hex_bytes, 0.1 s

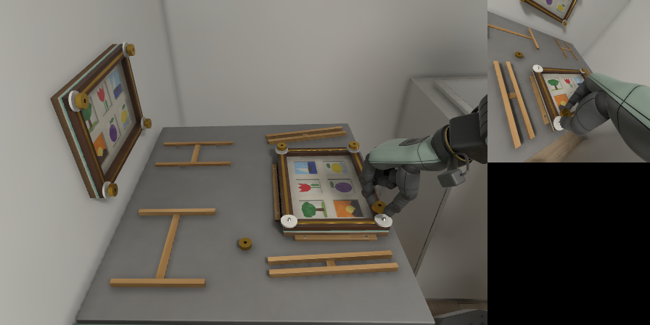R 243 451 485, -3 100 3, -61 -4 79, 8, tips 19 38 148, 21 76 150, 8 54 76, -14 52 68. Base. Camera 1306, -2 58 81, 100 4 0

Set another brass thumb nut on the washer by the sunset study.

7F67DC80F7FF7FA7F6FFF800800800800800800800800800800800800800800800
